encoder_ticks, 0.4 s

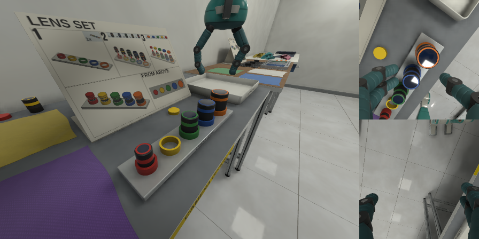R joints 82 83 -38 115 104 -108 -35, 412 -295 255, 1 0 -100, 0 100 0, 126, tips 0 -75 146, 12 74 147, -12 74 147. L joints 103 38 -69 74 -90 93 -23, 558 56 153, 1 0 -100, 14 -99 0, 64, tips 0 41 146, 12 -40 146, -12 -40 147. Torso joints 448. Base. Head 20 32. Camera 189 30 211, 80 29 -53, 34 -94 0
2979,2988,1616,3356,3232,823,1652,126,0,-75,146,12,74,147,-12,74,147,3215,2475,1257,2895,1025,3109,1786,64,0,41,146,12,-40,146,-12,-40,147,448,0,0,2048,2275,2412

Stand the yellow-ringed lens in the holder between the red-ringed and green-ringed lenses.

2979,2988,1617,3356,3232,822,1653,126,0,-75,146,12,74,147,-12,74,147,3197,2625,1293,3111,1071,3140,2021,65,0,41,146,12,-41,146,-12,-41,147,448,0,0,2048,2274,2412
